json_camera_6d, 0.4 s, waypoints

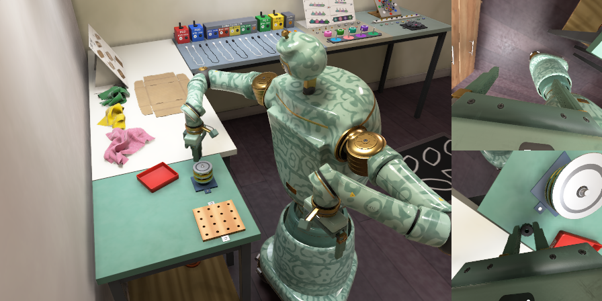R -110 23 1445, 4 81 59, -29 57 -77, 25. L 262 238 994, 11 78 62, -50 -50 71, 110. Base. Camera 924, -4 -81 -59
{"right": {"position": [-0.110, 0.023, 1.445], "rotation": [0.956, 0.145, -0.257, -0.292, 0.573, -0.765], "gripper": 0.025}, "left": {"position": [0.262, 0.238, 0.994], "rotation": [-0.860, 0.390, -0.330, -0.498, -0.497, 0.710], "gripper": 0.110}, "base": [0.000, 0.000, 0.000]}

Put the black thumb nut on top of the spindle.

{"right": {"position": [-0.108, 0.002, 1.416], "rotation": [0.989, -0.113, 0.095, 0.143, 0.579, -0.803], "gripper": 0.017}, "left": {"position": [0.262, 0.238, 0.994], "rotation": [-0.860, 0.389, -0.330, -0.498, -0.497, 0.710], "gripper": 0.110}, "base": [0.000, 0.000, 0.000]}
